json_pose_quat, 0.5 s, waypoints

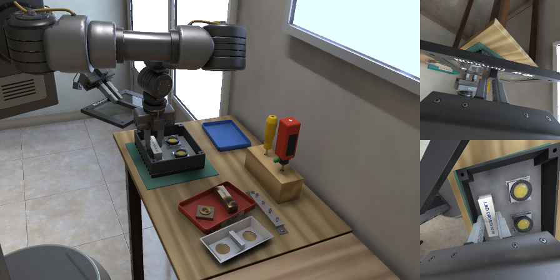R 379 -225 54, 3 9 -100, 94 -35 0, 25. L 390 -9 121, 21 -79 -58, 96 27 -1, 11. Base. Camera -219 -1026 658, 63 59 -50, 71 -70 6
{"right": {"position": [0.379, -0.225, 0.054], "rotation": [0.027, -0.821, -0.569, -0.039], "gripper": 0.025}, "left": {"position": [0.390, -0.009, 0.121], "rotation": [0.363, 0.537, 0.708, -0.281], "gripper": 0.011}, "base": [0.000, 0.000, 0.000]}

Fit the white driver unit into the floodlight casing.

{"right": {"position": [0.378, -0.227, 0.048], "gripper": 0.022}, "left": {"position": [0.390, -0.008, 0.122], "rotation": [0.365, 0.536, 0.707, -0.282], "gripper": 0.000}}
